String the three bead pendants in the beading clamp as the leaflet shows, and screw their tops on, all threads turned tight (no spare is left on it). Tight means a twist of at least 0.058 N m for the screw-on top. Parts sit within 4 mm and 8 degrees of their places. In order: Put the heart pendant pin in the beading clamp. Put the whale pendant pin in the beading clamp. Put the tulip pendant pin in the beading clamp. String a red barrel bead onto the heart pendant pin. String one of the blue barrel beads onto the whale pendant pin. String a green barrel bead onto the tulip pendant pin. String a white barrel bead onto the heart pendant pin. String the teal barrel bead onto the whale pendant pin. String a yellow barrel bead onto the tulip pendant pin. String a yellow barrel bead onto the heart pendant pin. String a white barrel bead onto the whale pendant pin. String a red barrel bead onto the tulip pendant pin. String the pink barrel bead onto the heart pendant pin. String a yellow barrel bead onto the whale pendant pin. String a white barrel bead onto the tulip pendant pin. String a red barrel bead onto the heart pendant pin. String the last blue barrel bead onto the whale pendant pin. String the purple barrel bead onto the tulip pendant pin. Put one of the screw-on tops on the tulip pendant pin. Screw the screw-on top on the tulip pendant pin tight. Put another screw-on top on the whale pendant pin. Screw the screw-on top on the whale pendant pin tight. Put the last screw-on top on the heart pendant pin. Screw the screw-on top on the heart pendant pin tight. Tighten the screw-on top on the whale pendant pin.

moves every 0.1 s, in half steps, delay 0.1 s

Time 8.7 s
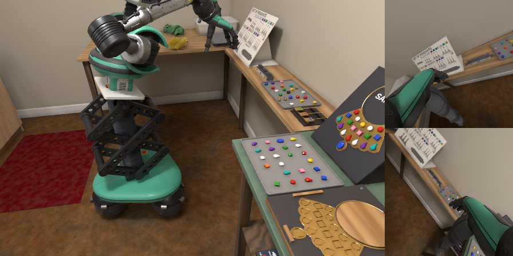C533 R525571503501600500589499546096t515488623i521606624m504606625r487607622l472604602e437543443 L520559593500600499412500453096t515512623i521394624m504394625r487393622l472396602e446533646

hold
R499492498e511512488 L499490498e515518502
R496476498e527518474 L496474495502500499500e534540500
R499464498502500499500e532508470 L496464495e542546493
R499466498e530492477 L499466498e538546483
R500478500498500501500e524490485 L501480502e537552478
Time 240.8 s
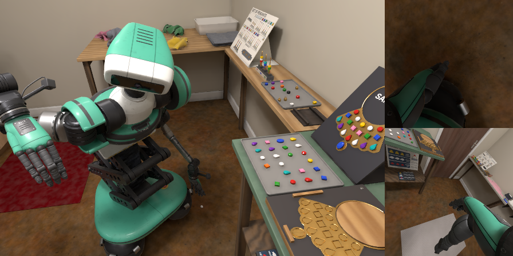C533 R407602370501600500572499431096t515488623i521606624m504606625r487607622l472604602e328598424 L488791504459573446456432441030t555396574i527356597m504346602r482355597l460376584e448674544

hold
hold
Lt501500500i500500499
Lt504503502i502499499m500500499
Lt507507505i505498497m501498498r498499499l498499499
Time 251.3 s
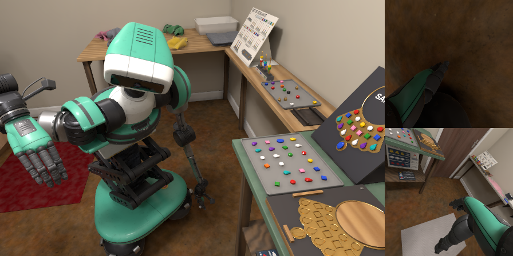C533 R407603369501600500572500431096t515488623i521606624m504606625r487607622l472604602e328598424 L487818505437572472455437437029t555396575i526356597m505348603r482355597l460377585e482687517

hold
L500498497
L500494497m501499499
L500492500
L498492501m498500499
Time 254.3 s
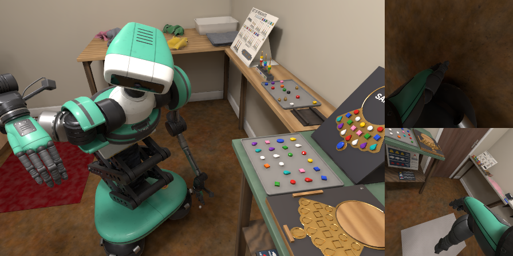C533 R407603369501600500572500431096t515488623i521606624m504606625r487607622l472604602e328598424 L486806505437572471455436438030t555396575i526356597m505347602r482355597l460377585e471683536

Lt504503502i503499499m500499499
Lt505506505i505498497m500498498r499499499l499500499
Lt512513509i506498497m501497497r497498497l495499498
Lt509510507i505499498m501498497r495498497l492499497
Lt505507506r496498497l492499497
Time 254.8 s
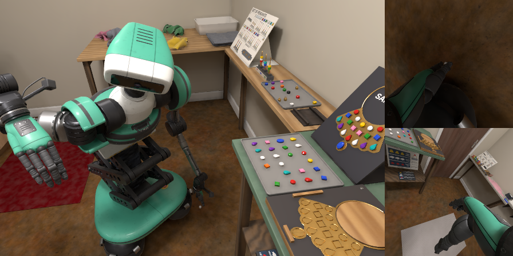C533 R407603369501600500572500431096t515488623i521606624m504606625r487607622l472604602e328598424 L486806505437572471455436438042t566407583i533355596m505344600r479353595l455376583e471683536

Lt500504504
Lt501503502m500497496
Lt502503501
Lt503503501
hold
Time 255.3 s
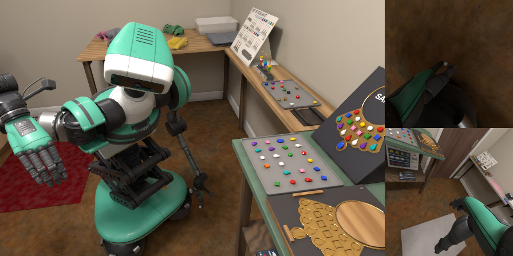C533 R407603369501600500572500431096t515488623i521606624m504606625r487607622l472604602e328598424 L486806505437572471455436438048t568412586i534354594m506344599r477352593l450376582e471683536

Lt501501500
Lm500499499
hold
hold
hold
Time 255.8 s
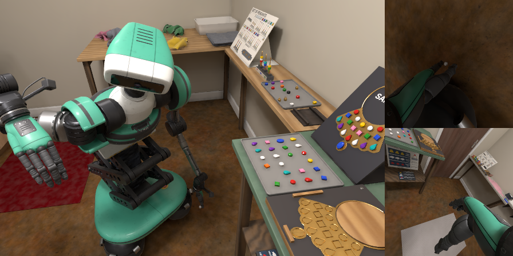C533 R407603369501600500572500431096t515488623i521606624m504606625r487607622l472604602e328598424 L486806505437572471455436438049t569413586i534354594m506343598r477352593l450376582e471683536

Rt500499500i500502500
Rt500493497i500508496m500504498r500502499
Rt499485492i500516491m500512493r500509495l500505497
Rt500480488i500518488m500520487r500513492l499509494
Rt500483488i500519486m500519486r500520485l498516486
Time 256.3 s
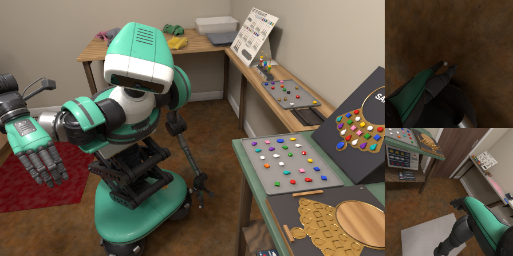C533 R407603369501600500572500431096t515474617i521618619m504617619r487614617l472608600e328598424 L486806505437572471455436438049t569413586i534354594m506343598r477352593l450376582e471683536

Rt500490490l498516484
Rt500495494i500507493m500506494
Rr500504496
Rm500501499l499503496
Rt505503502i500501499
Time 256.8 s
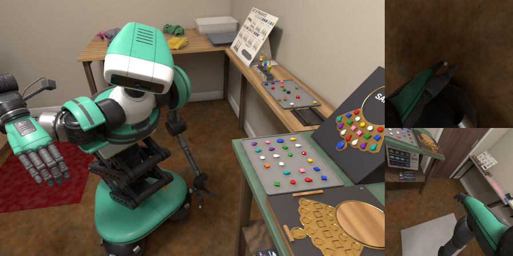C533 R407603369501600500572500431096t515464606i521630607m504630608r487630604l470622587e328598424 L486806505437572471455436438049t569413586i534354594m506343598r477352593l450376582e471683536

Rt532522510i502504497m500504500r500502500
Rt559555506i503508494m500512500r499504499l498502498
Rt563587487i505511492m500517498r497510496l494502498
Rt531603465m501518493r496510496l491502497
Rt489591459m501510495r496509495l492501498
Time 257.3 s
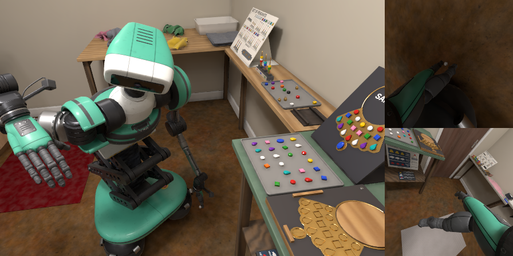C533 R407603369501600500572500431083t587546600i526641599m504649605r485640601l465623586e328598424 L486806505437572471455436438049t569413586i534354594m506343598r477352593l450376582e471683536

Rt471557474i501502498l495501498
Rt476524491m500501500r499502498l497502497
Rt487507500
Rt493502501
Rl500502498
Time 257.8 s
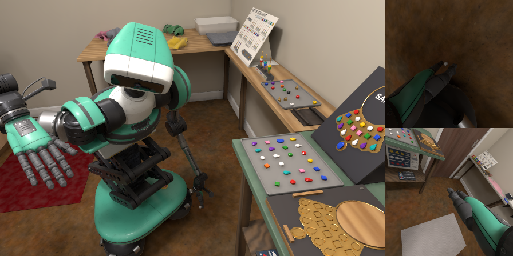C533 R407603369501600500572500431030t558603574i527643597m505654602r482645597l460624585e328598424 L486806505437572471455436438049t569413586i534354594m506343598r477352593l450376582e471683536

Rt498501500m500500499
Rm500501499
Rm500500499l500499501
hold
Rt501500500m500499501l500498502
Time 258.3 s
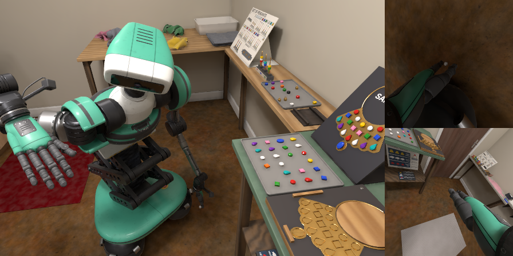C533 R407603369501600500572500431029t556604574i527643597m505653602r482645597l460624584e328598424 L486806505437572471455436438049t569413586i534354594m506343598r477352593l450376582e471683536

hold
hold
hold
Rt498500500
hold
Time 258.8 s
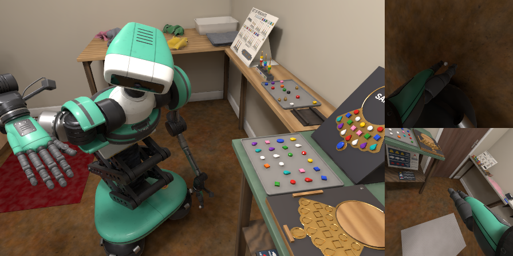C533 R407603369501600500572500431030t558603574i527643597m505653602r482645597l460623585e328598424 L486806505437572471455436438049t569413586i534354594m506343598r477352593l450376582e471683536

Rt499500500
Rt498501500
hold
Rt498501500
Rt501500500
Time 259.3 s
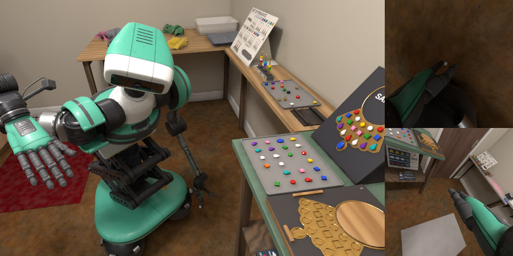C533 R407603369501600500572500431029t555604574i527643597m505653602r482645597l460623585e328598424 L486806505437572471455436438049t569413586i534354594m506343598r477352593l450376582e471683536

Rt500500501
hold
Rt499500500
Rt501500500
Rt500500499
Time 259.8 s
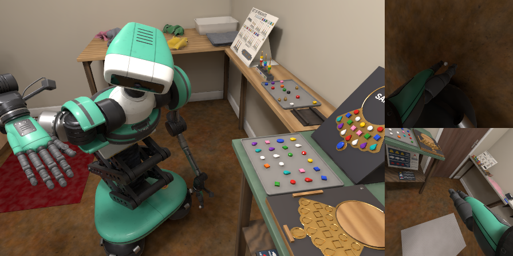C533 R407603369501600500572500431029t555604574i527643597m505653602r482645597l460623585e328598424 L486806505437572471455436438049t569413586i534354594m506343598r477352593l450376582e471683536

hold
hold
hold
Rt500500501
hold
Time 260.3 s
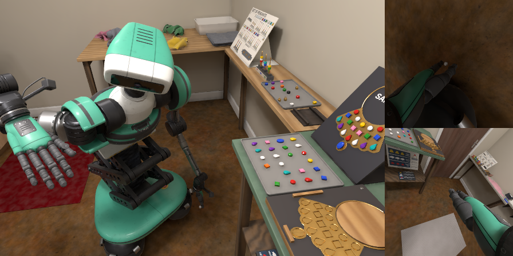C533 R407603369501600500572500431029t556604574i527643597m505653602r482645597l460623585e328598424 L486806505437572471455436438049t569413586i534354594m506343598r477352593l450376582e471683536

hold
hold
Rt501500500
hold
hold
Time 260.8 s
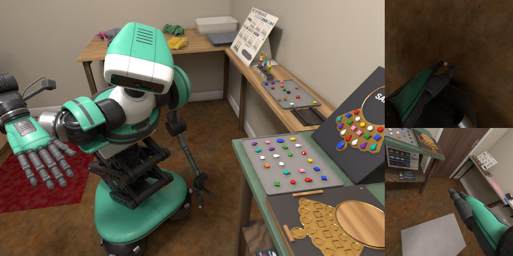C533 R407603369501600500572500431030t557603575i527643597m505653602r482645597l460623585e328598424 L486806505437572471455436438049t569413586i534354594m506343598r477352593l450376582e471683536

Rt497501500
hold
hold
Rt501500500
hold
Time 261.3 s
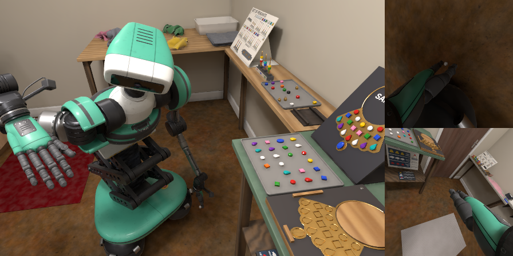C533 R407603369501600500572500431029t554604575i527643597m505653602r482645597l460623585e328598424 L486806505437572471455436438049t569413586i534354594m506343598r477352593l450376582e471683536

hold
Rt501500500
hold
hold
Rt497501500
